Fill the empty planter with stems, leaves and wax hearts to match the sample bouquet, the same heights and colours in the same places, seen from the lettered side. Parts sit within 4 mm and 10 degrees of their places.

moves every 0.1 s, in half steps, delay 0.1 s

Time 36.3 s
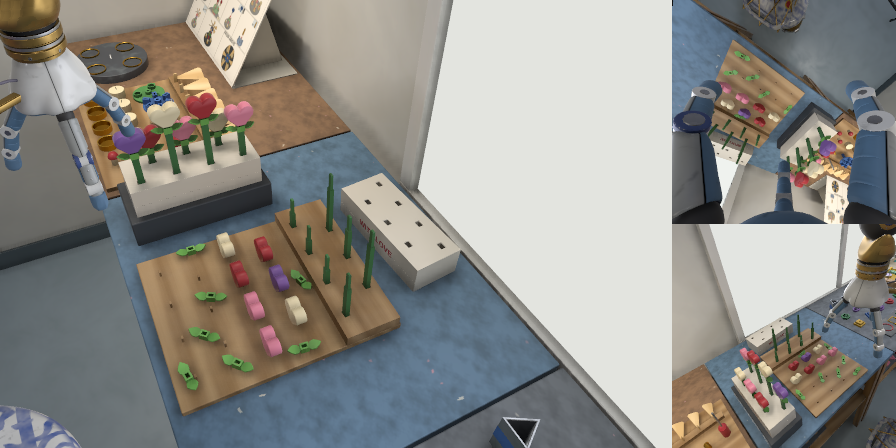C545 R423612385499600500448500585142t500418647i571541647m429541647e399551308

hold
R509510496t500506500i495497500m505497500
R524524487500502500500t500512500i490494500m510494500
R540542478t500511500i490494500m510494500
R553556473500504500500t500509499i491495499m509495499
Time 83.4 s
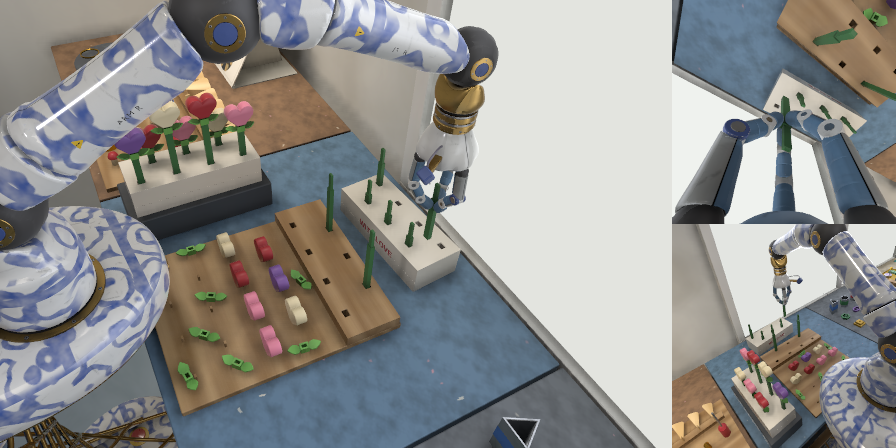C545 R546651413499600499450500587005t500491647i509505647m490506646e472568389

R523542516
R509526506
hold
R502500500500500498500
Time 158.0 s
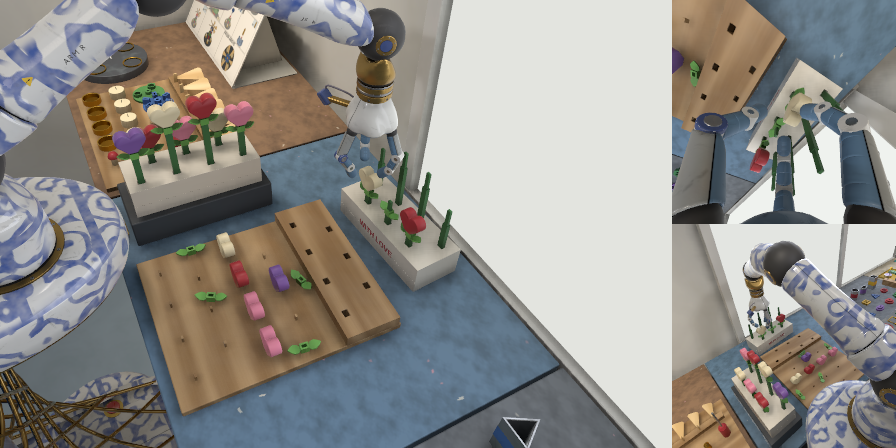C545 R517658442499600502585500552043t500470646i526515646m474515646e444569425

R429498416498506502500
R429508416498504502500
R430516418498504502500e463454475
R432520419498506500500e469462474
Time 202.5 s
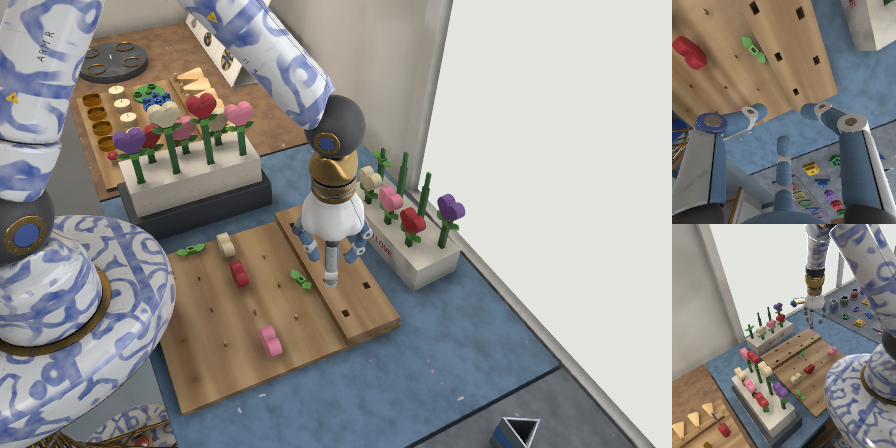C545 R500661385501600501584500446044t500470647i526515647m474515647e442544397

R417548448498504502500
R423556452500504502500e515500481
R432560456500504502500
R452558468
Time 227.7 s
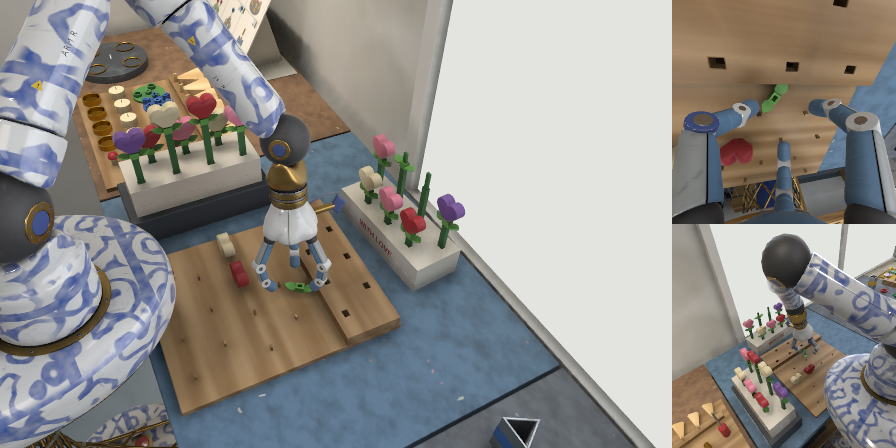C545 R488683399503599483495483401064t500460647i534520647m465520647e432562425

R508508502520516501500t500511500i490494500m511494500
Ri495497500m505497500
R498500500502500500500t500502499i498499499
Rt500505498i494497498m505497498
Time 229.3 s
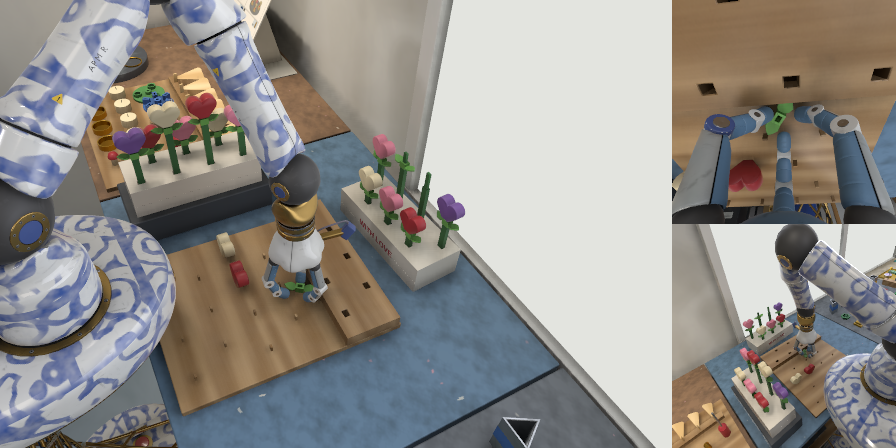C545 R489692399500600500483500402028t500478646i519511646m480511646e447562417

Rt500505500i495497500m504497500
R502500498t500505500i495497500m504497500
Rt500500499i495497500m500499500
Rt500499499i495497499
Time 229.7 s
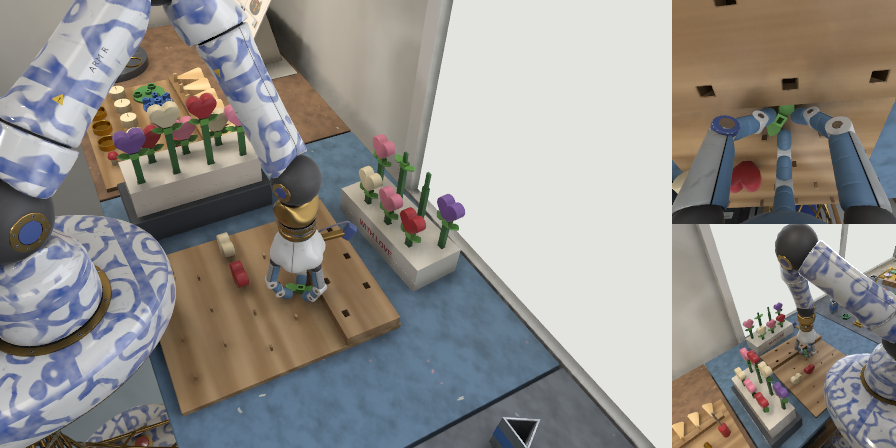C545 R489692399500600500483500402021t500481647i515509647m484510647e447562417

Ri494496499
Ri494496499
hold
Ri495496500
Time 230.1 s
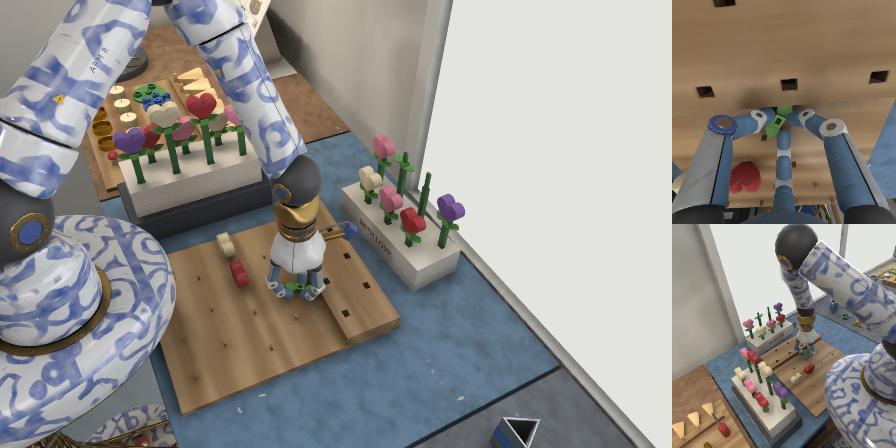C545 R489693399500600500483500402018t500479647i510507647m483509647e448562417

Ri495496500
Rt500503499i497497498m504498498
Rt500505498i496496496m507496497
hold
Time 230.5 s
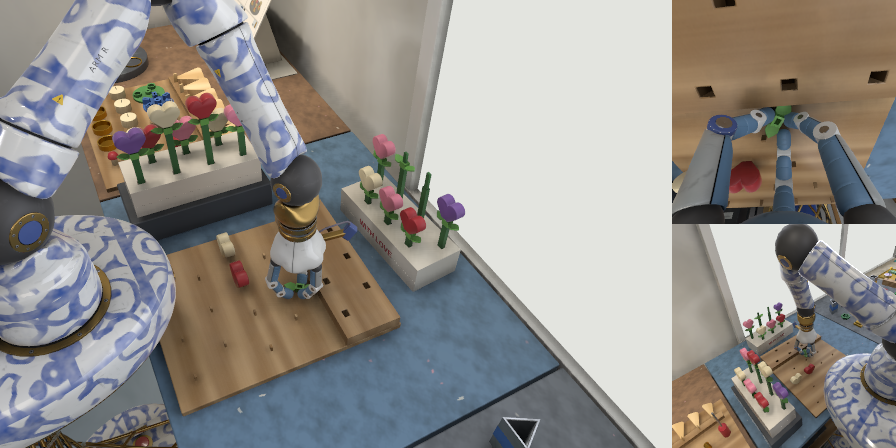C545 R489692399500600500483500402015t500479647i506504648m484509647e447562417

Rt500506498
Rt500505499i499497499
Rt500504499i501497500m500500501
R498498502
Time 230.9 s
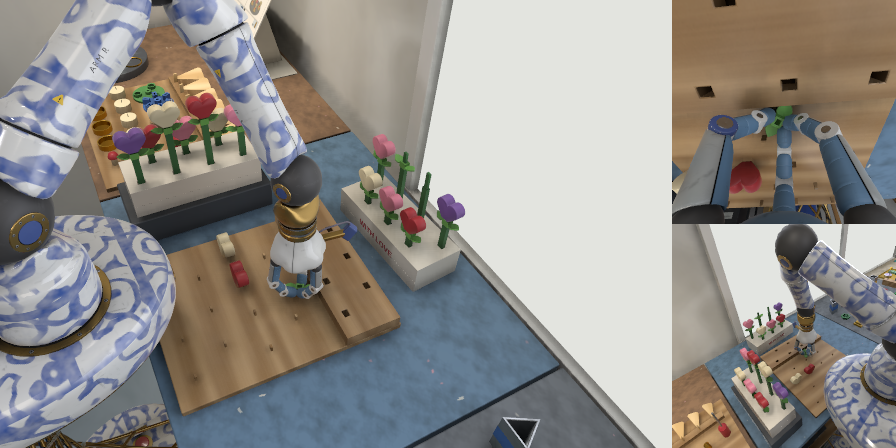C545 R489693399500600500483500402009t500480646i504505645m490507644e447562417

R495496503m500499500
R497480503
R503462503
R518442510500508500500
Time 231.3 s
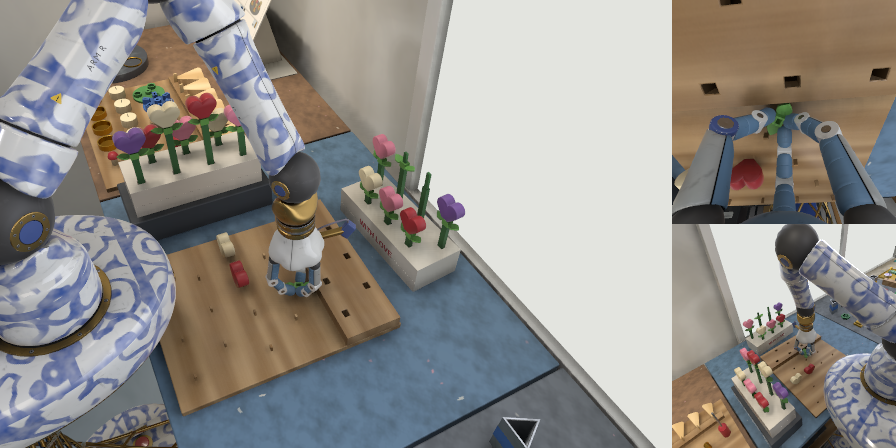C545 R489691399500600500483500402010t500481647i505505646m490507645e446561417

R534428520500518500500
R549428530500524502500
R559430536500528502500t500504498i499496498m501499499e481510518
R565434539498532500500t500505498i498495498
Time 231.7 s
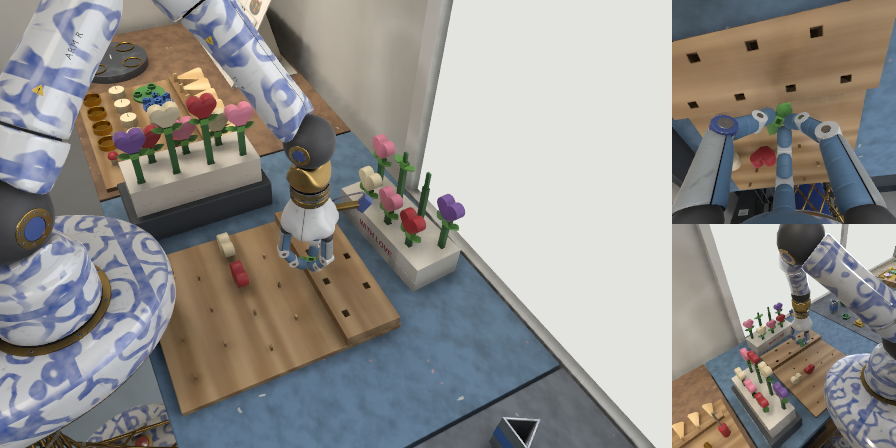C545 R496676404500600500472500404010t500481647i505505646m490507645e439557417

R567438540498532500500
R571442541500534500500
R572444543500534500500
R574446546500534500500
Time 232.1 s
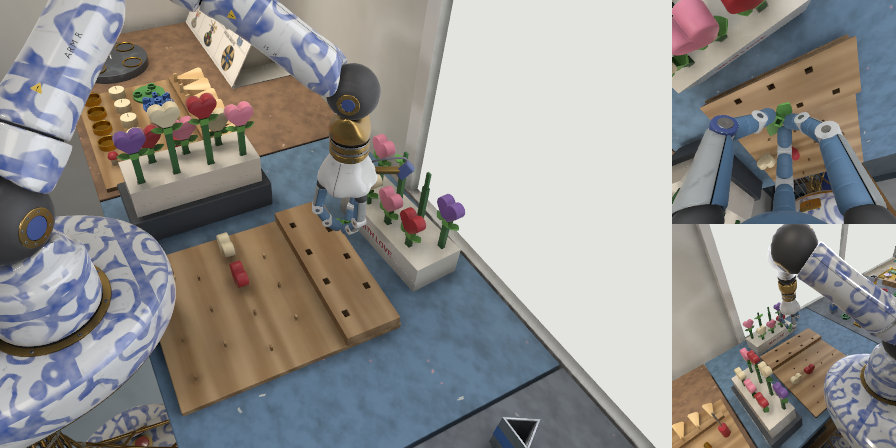C545 R510662412500600500449500414009t500481646i505505646m490507644e439561421

R574450544500534498500
R576454544502536498500
R578458546502536498500
R576464544500536498500
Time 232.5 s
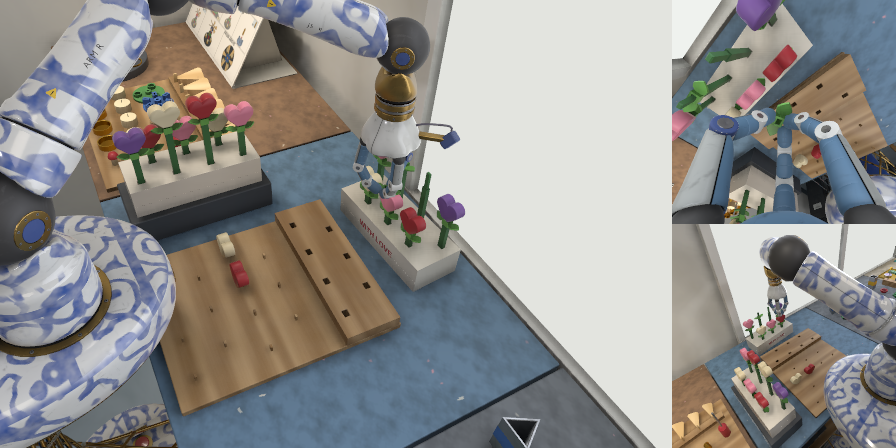C545 R527651422500600499428499430009t500481646i505505646m490507644e448569421

R571472541500532498500
R551490530502522498500
R532506520502512500500
R516506510502506500500
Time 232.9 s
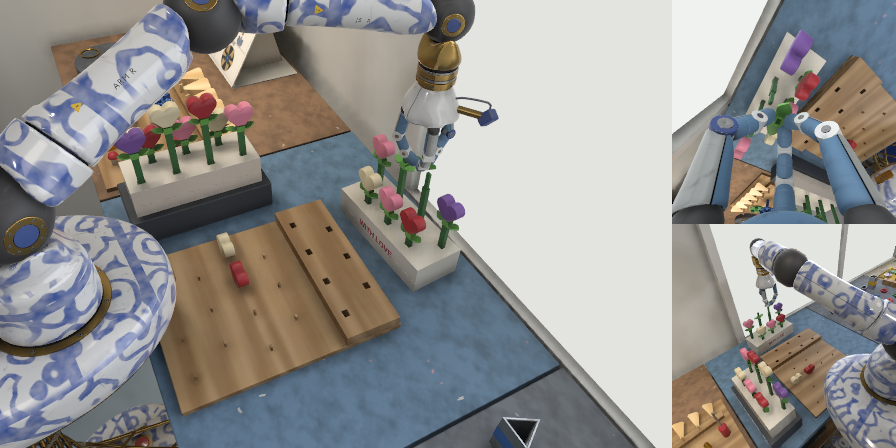C545 R541645431500600499414499449009t500481646i505505646m490507644e461579418

R505502503502502498500i499496499
R500500500t500504498i499497499m499500500
hold
R500500500502500502500
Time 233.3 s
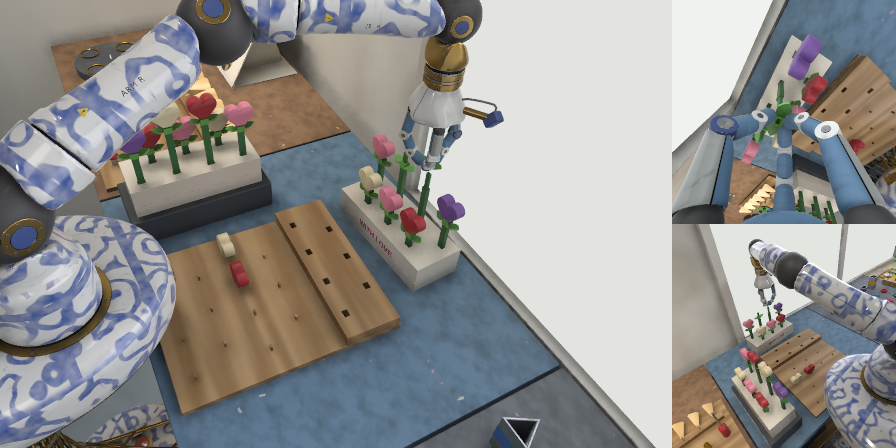C545 R543646432500600500413500451009t500481646i505505646m490507644e464581416

R503502497510506509500m500499500
R508506494517512514500
R506508493512510511500
R502508498
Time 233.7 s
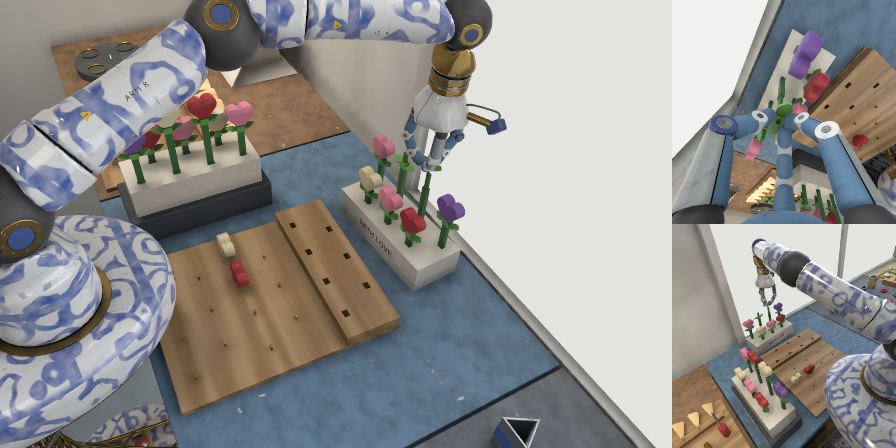C545 R544647432494600507411498455010t500481646i505505646m490507644e468582413

R500510502
R500514500
R500520498
R500522500
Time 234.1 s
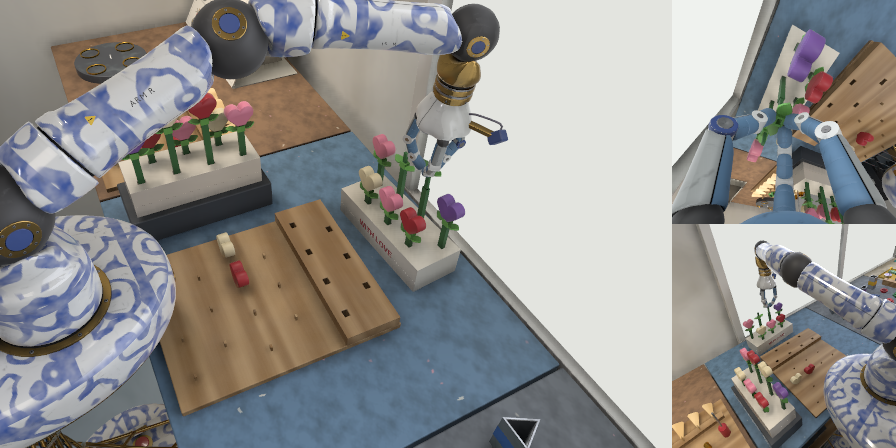C545 R544649432493599508410497456010t500481646i505505646m490507644e469583412

R500524500
R500526500
R500526500e500514508
R500520500e500514508
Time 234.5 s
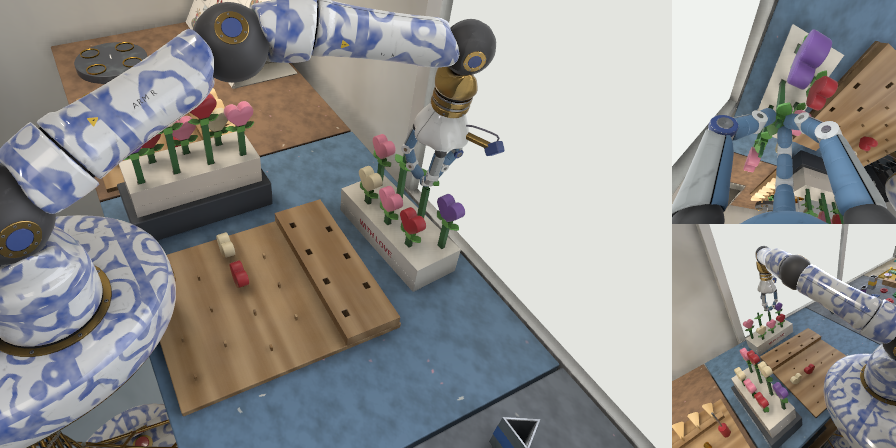C545 R544655432493599508410497456010t500481646i505505646m490507644e469585413

R500510500
hold
hold
Rt500503499i499497499
Rt500501500i500499500m500499500
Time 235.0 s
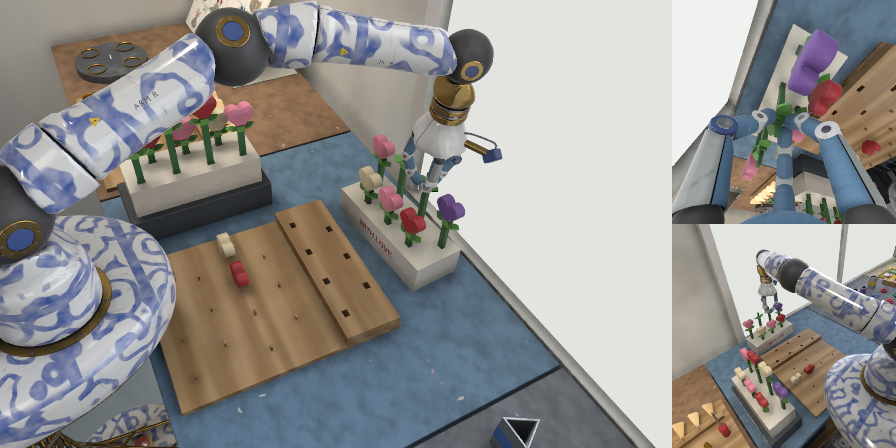C545 R544658432493599508410497456010t500481646i505505646m490507644e469587414

Rt500499500i501500500m499500500
Rt500499500i501501500m499501500
Rt500498500i502501500m498501500
Rt500498500i503501500m497502500
Rt500494500i507503500m494503501
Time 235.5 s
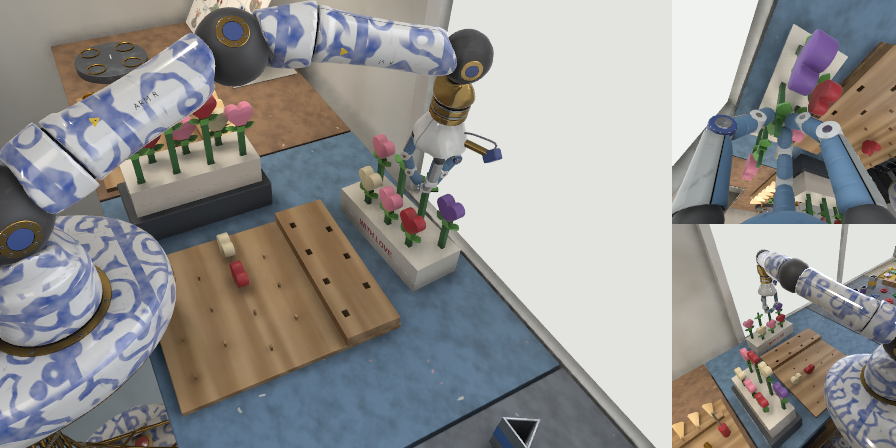C545 R544658432493599508410497456012t500479646i506506646m489508644e469587414

Rt500494500i513506500m492504501
Rt500496500i513506500m493503502
Rt500501500m495502501
R500496500t500501500m497501501
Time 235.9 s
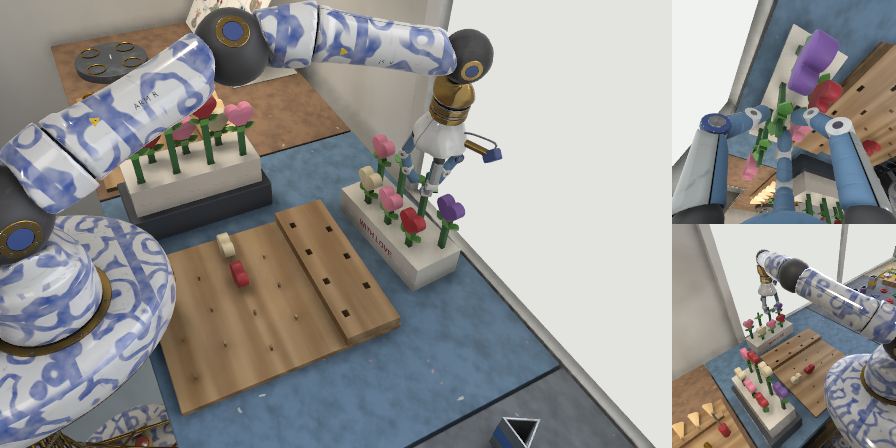C545 R544658432493599508410497456029t500473646i516511646m482511646e469587414

R500480500t500501500
R496462499i501500500m498501500
R486452497502494500500i501500500
R474454496502484500500t500497500i503501500m497502500
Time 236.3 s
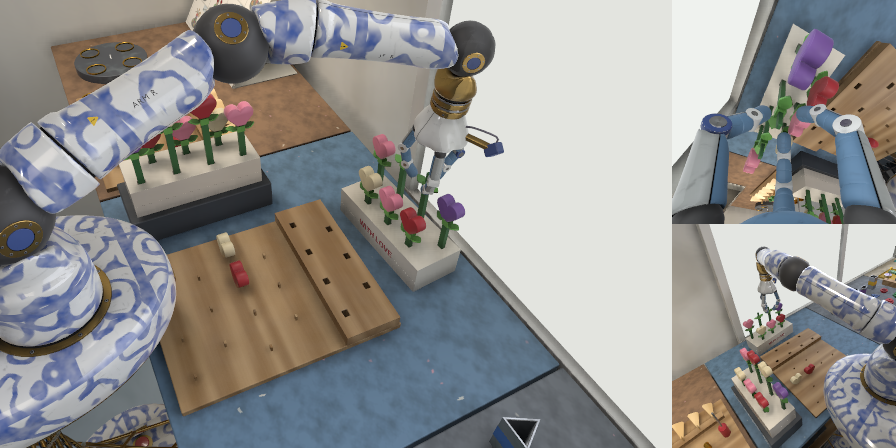C545 R544653432493599508410497456034t500474647i521513646m479512646e468585413

R446466494500462500500t500495500i505503500m495503500
R416482491502440498500i504502500
R400498489502430498500
R396510489500428498500e415440522
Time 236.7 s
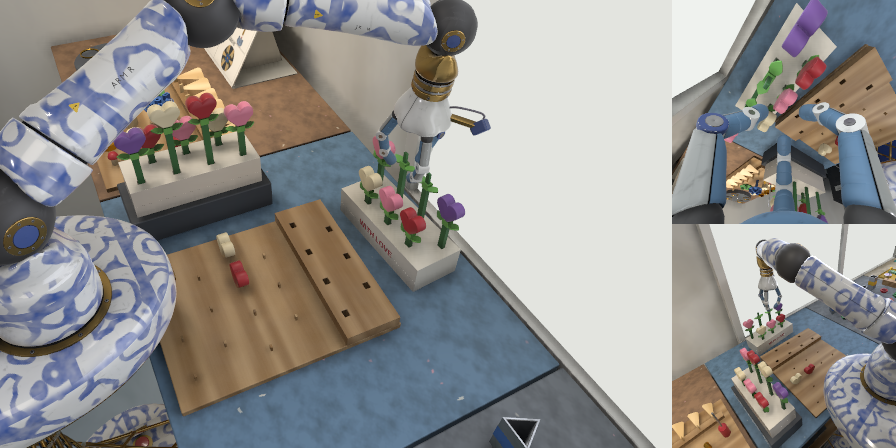C545 R532646431491599508426499433042t500470647i525515646m475515646e458573417

R396518489500428498500e417446514
R396522489500430498500
R396526489501430496500
R400530489501432496500
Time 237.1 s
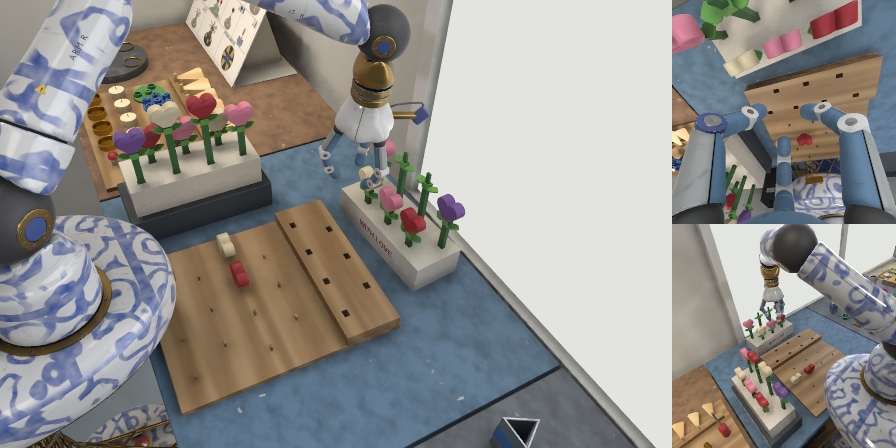C545 R509650428491599505470502404044t500469647i526515646m473515646e439559419

R398534489501432496500
R400536489501434496500
R402538490501434496500
R404542490499436496500
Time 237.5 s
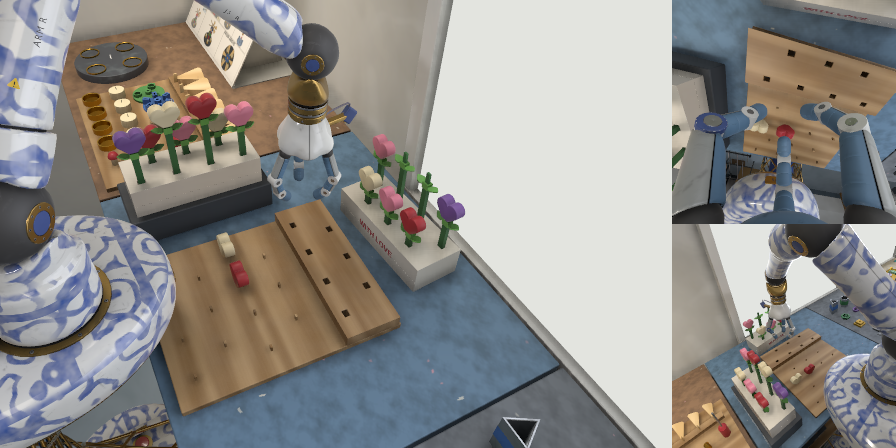C545 R487657425493600502522504402044t500469647i526515646m473515646e425548414

R406546491499438494500e461478481
R408550491501440494500e469484485
R414556491501444496500e486492491
R424560491501452496500
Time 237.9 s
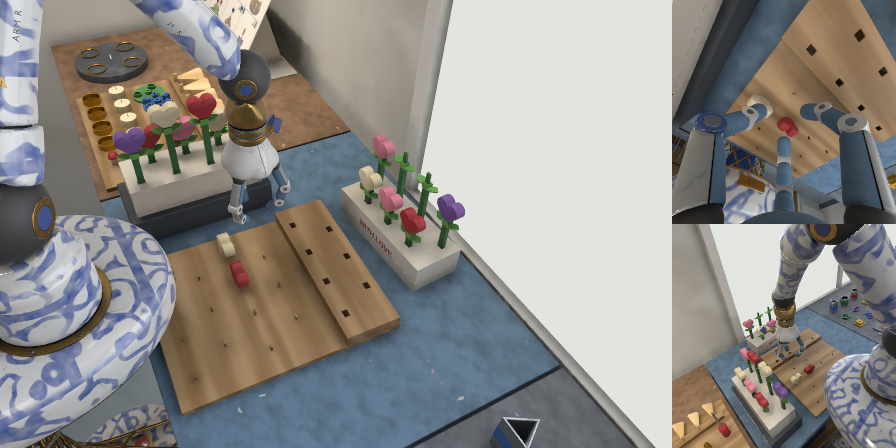C545 R466668423498600500565502424045t500469647i526515646m473515646e417543409

R448556494501470496500
R470548497500486498500
R486526499
hold
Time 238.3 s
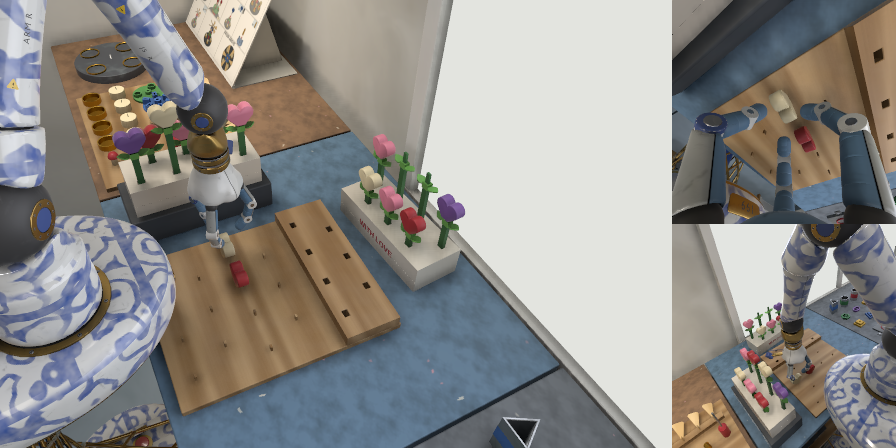C545 R454680422501600500582499443045t500469647i526515646m473515646e419545411

R500500500
hold
hold
R498506500
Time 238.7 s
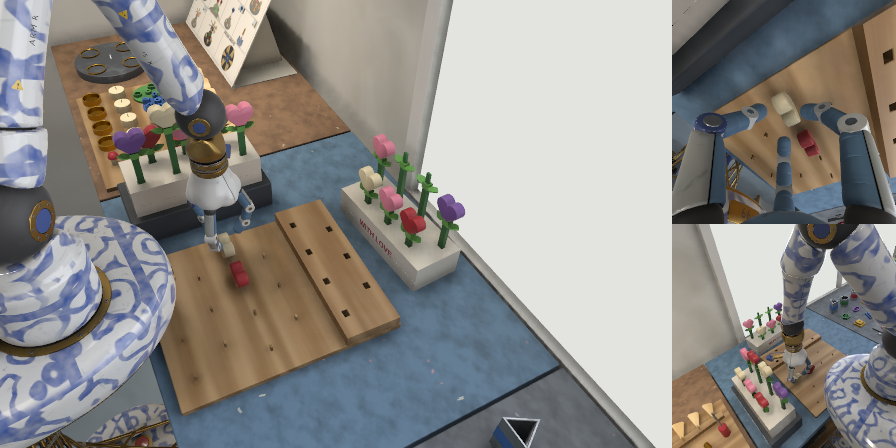C545 R454681422500600500582500443045t500469647i526515646m473515646e420545411

R497514497500498502500
R498522498
R500526500500500500500
R500522500
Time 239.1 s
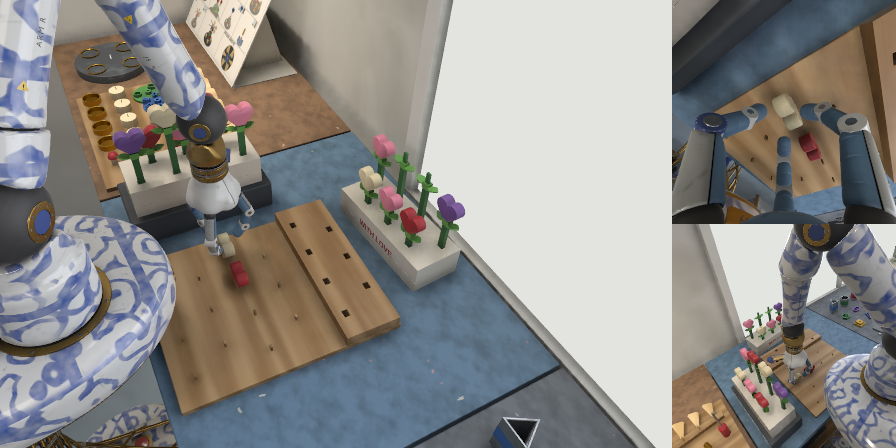C545 R453684421500600500582500443045t500469647i526515646m473515646e422547413

R500516500t500503500i498499500m502499500
R500510500t500502499i497498499
R500506500t500506498i493496498m507496498
Rt500501500i499500500m500499500
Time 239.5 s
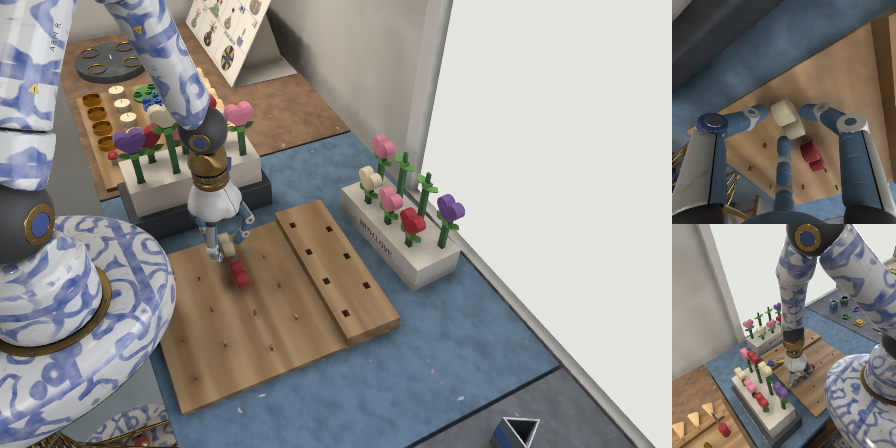C545 R453688421500600500582500443042t500471646i525514646m474515646e426549414

Rt500503500i497498499m503498499
Rt500498501i503502501m498501501
Rt500501500i497498500m503499500
Rt500500501i500500501m500500501
Rt500504501i497498501m503498501
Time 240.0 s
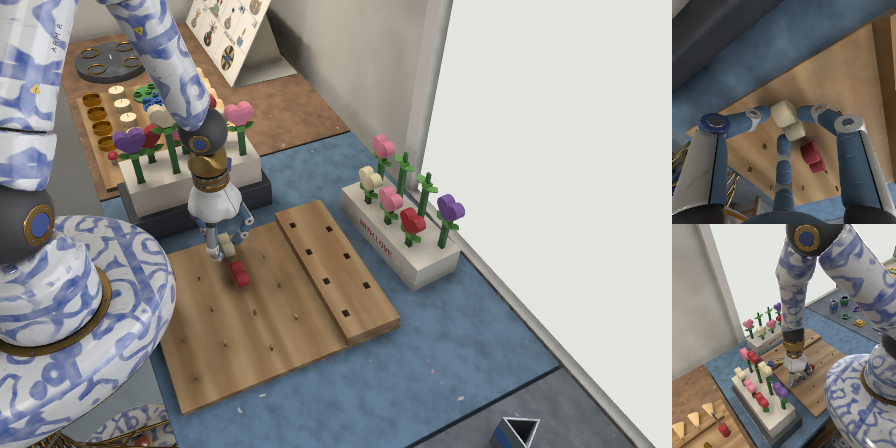C545 R453688421500600500582500443035t500474646i521512646m478513646e426549414

Rm503498501
Rt500503499i496498499m504498499
Rt500502500i499499500m502499500
Rt500501500
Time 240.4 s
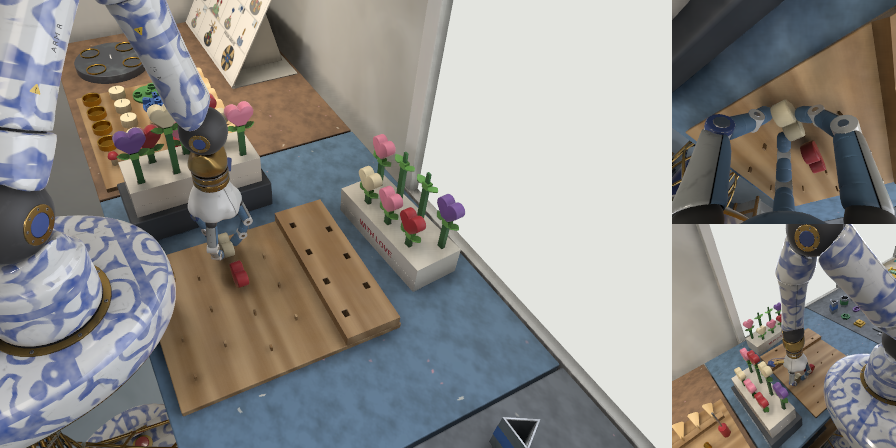C545 R453688421500600500582500443029t500477647i520511647m480511647e426549414

hold
hold
R500480500
R506458499i498499499
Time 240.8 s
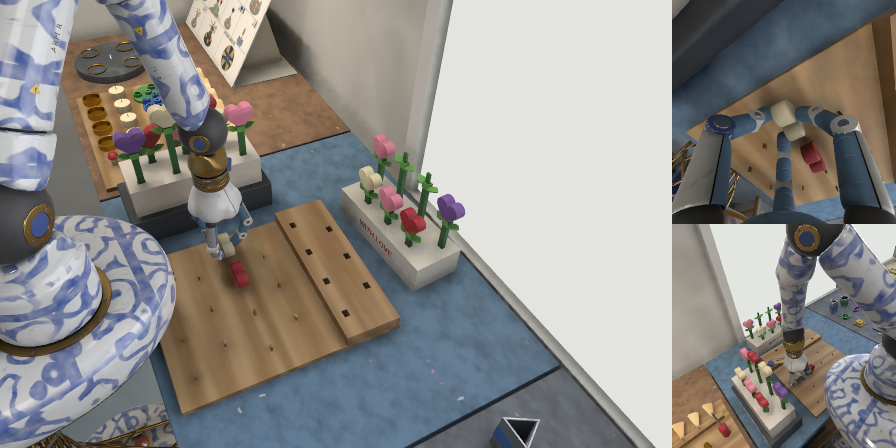C545 R453688421500600500582500443030t500477647i520511647m480511647e426549414

R524442501t500501499
R546432504500498500500
R564428506
R576430509498498500500t500501500
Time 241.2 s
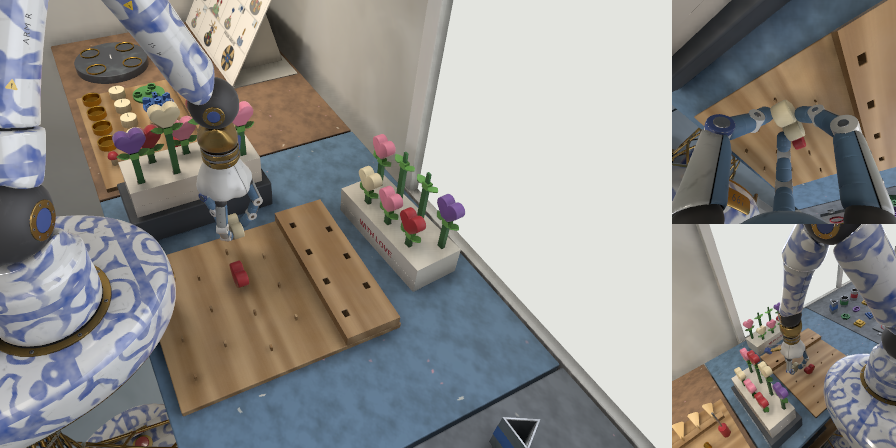C545 R460674422500600501583501444029t500478646i520511647m480511647e419543409

R584438509498498500500m501500499
R590442510
R592444511500496498500
R592448511
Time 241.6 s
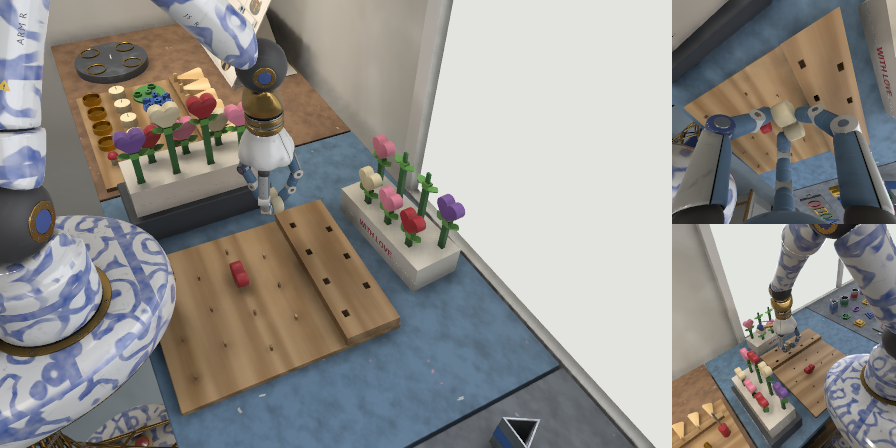C545 R479660424499600500583501445029t500478647i520511647m480511646e421542406

R592452511498498500500e535520518
R594452511500498500500m502500500e541526520
R594456511500496500500i498499500
R594458509
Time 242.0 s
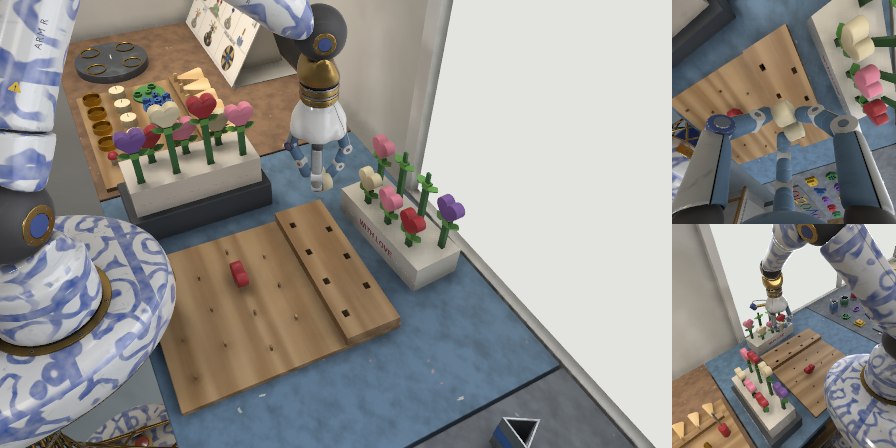C545 R499649427499600500585501447029t500478647i520511647m480511647e429546409

R598460510500498498500
R598464512500496498500i497499499
R598468512
R600472513502498498500
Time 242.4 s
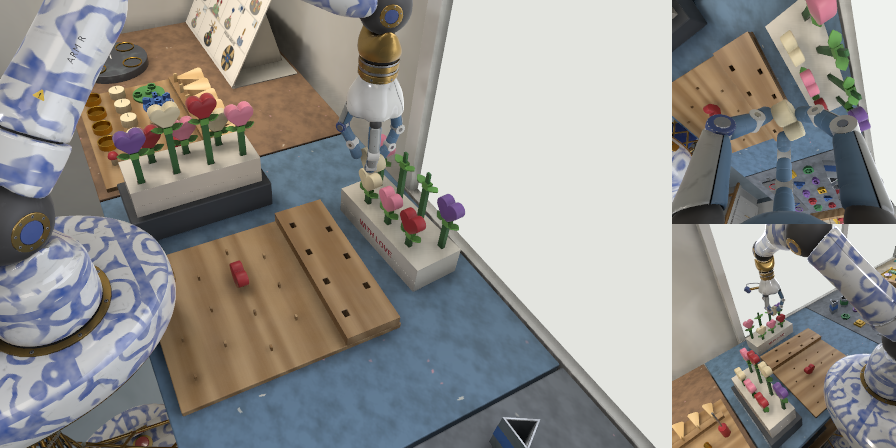C545 R521641430499600499586500449029t500478647i520512647m481511647e443554412

R598482512502496498500i497498499
R588496510
R564514508i497498498
R537524507
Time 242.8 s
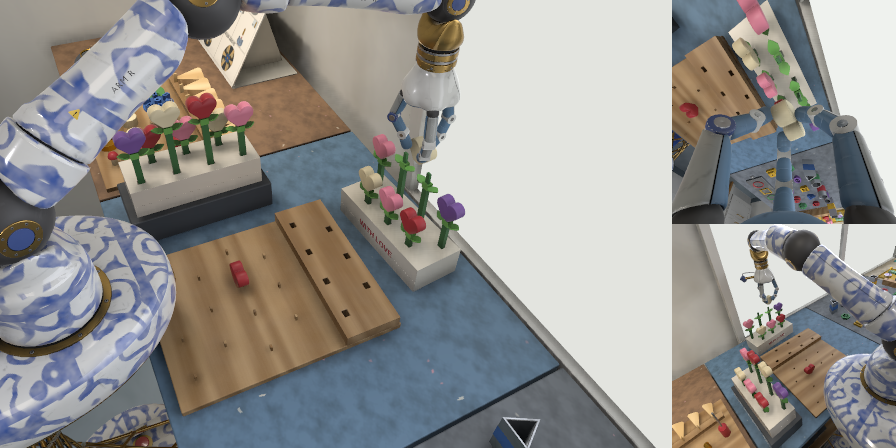C545 R541638432499600500587501451028t500478647i519511647m481511647e462569410

R516516504
hold
R500500500
hold
